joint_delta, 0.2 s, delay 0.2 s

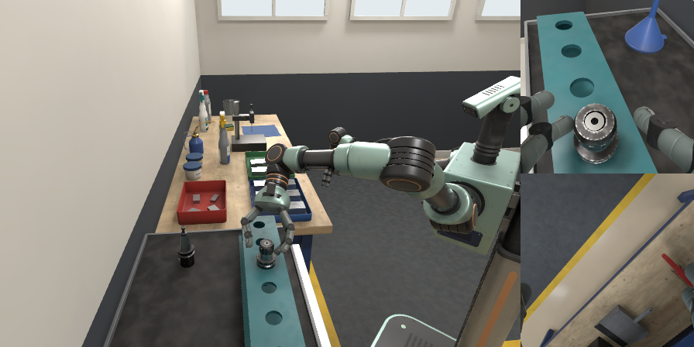R joints 57 0 58 0 -116 -90, 656 -236 842, 0 0 -100, 0 100 0, 126, tips 0 -75 146, 12 74 147, -12 74 147. L joints -15 133 92 -96 99 30, 393 663 1109, -32 74 -59, 91 41 3, 59, tips 0 31 145, 12 -52 146, -12 -36 147. Torso joints 566. Camera 14 1132 1594, 57 -69 -44, -77 -64 0

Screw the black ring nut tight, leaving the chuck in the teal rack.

L501499499499500499487i500521501m500506500
